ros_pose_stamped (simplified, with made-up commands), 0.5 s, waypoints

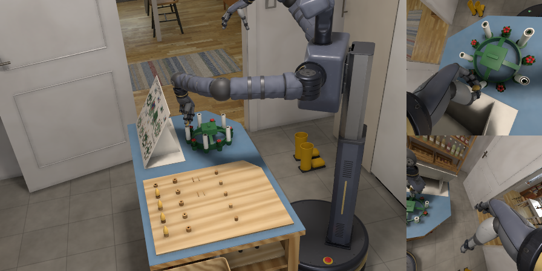R 481 -167 481, 0 0 -100, 100 0 0, 96, tips 15 -12 123, 21 106 124, 4 106 125, -13 107 122, -28 104 102. L 632 168 125, 2 44 -90, 3 90 44, 12, tips 16 -34 123, 24 -60 124, 6 -62 125, -10 -41 57, -22 -41 52. Base. Camera -154 1746 1161, 35 -77 -54, -93 -36 -8
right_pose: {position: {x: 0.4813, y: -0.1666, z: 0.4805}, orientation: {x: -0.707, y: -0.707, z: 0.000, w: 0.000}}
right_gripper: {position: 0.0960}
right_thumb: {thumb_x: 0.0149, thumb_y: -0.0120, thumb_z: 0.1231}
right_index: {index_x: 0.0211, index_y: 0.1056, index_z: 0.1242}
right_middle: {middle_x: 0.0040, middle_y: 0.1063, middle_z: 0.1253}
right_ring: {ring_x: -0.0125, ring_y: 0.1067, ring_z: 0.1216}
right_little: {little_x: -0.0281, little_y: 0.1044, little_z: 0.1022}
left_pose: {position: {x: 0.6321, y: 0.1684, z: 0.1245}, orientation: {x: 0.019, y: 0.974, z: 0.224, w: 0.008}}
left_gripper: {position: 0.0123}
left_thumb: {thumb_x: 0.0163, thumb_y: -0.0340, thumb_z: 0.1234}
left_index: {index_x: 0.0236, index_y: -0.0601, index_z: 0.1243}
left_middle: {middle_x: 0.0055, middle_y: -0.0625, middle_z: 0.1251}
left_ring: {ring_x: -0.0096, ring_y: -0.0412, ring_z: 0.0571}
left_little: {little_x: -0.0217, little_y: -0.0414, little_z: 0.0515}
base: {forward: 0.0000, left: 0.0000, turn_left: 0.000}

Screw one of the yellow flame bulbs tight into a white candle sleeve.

right_pose: {position: {x: 0.4812, y: -0.1668, z: 0.4802}, orientation: {x: -0.707, y: -0.707, z: 0.000, w: 0.000}}
left_pose: {position: {x: 0.6305, y: 0.1687, z: 0.1241}, orientation: {x: 0.498, y: 0.838, z: 0.192, w: 0.116}}
left_gripper: {position: 0.0000}
left_thumb: {thumb_x: 0.0153, thumb_y: -0.0440, thumb_z: 0.1204}
left_index: {index_x: 0.0233, index_y: -0.0574, index_z: 0.1237}
left_middle: {middle_x: 0.0055, middle_y: -0.0557, middle_z: 0.1222}
left_ring: {ring_x: -0.0106, ring_y: -0.0422, ring_z: 0.0562}
left_little: {little_x: -0.0214, little_y: -0.0414, little_z: 0.0513}
base: {forward: -0.0002, left: 0.0000, turn_left: 0.000}
